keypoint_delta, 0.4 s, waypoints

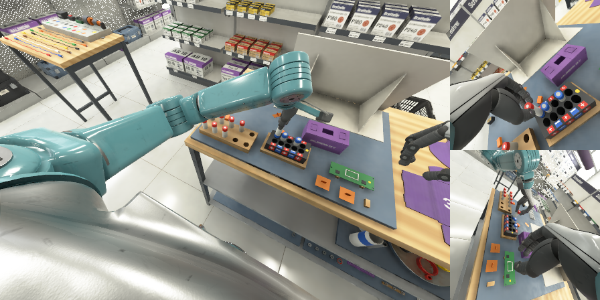R 375 267 148, 0 100 0, -45 0 89, 22, tips 15 28 124, 24 66 126, 7 65 125. L 178 355 349, 0 100 1, -47 0 -88, 10, tips 16 -33 124, 24 -59 126, 7 -58 125. Base. Camera 477, 0 82 57, 100 0 0

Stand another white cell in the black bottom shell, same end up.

R500500500498500504502500496t500499500i500500500m500500500 L500506500505500509495500491t501487496i499507498m500506497 B500500500
